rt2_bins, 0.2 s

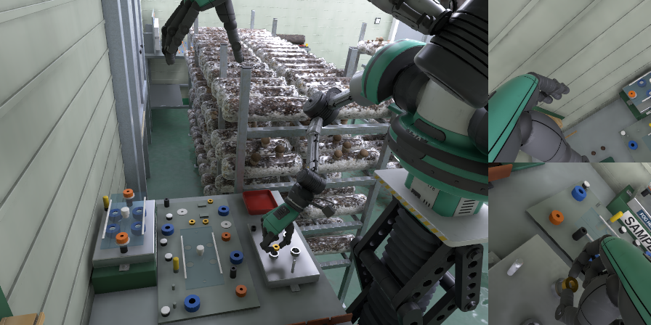R 322 -124 56, -1 1 -100, 96 26 -1, 7, tips 18 31 107, 18 62 108, 6 45 64, -10 42 57, -22 42 51. L 533 -51 604, 0 0 -100, -100 0 0, 96, tips 15 12 123, 21 -106 124, 4 -106 125, -13 -107 122, -28 -104 102. Base. Camera 604 525 720, -22 -85 -48, -97 22 6

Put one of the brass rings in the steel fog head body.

0 128 128 128 128 128 128 255 128 128 128 128 128 128 128 128 128 128 128 128 128 127 129 128 128 128 128 128 128 0 128 128 128 128 128 128 128 128 128 128 128 128 128 128 128 128 128 128
